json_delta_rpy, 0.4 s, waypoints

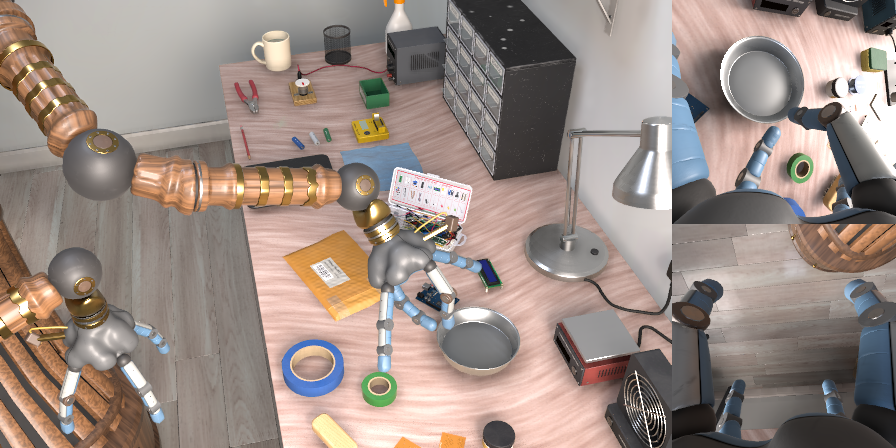R 494 52 2, 0 0 -100, 0 100 0, 195, tips 0 -110 179, 109 0 179, 0 109 179, -109 0 179. L 920 455 93, 62 0 -79, 79 0 62, 22, tips 0 21 179, 146 0 157, 0 -21 179, -146 0 157. Camera 1379 -327 1087, -50 57 -65, 78 63 -5

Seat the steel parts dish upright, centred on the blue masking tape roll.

{"right": {"position": {"x": 0.0, "y": 0.1, "z": -0.5}, "rotation": {"roll": 0.0, "pitch": -0.1, "yaw": 0.0}}, "left": {"position": {"x": -26.2, "y": 40.7, "z": -15.8}, "thumb": {"thumb_x": 0.0, "thumb_y": -0.6, "thumb_z": -0.4}, "index": {"index_x": 0.1, "index_y": 0.0, "index_z": -0.1}, "middle": {"middle_x": 0.0, "middle_y": -0.4, "middle_z": 0.2}, "ring": {"ring_x": -0.1, "ring_y": 0.0, "ring_z": -0.1}}}
